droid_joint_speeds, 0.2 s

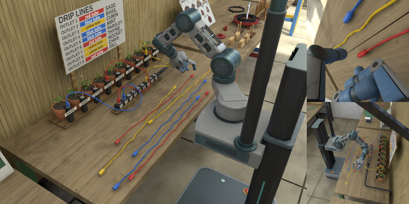R joints 53 -51 45 100 53 43 -45, 457 -357 57, -33 -57 -75, 91 0 -40, 25, tips 0 -41 158, -17 0 123, 0 3 149, 23 0 94. Torso joints 551. Base. Camera -217 1057 916, 45 -68 -58, -84 -54 -1

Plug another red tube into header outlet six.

[0.00, 0.00, 0.00, 0.00, 0.00, 0.00, 0.00, 0.85, 0.000, 0.000, 0.000, 0.000, 0.000, 0.000, 0.000, -0.021, -0.012, 0.000, 0.000, 0.000, 0.000, 0.000, 0.000, 0.00]
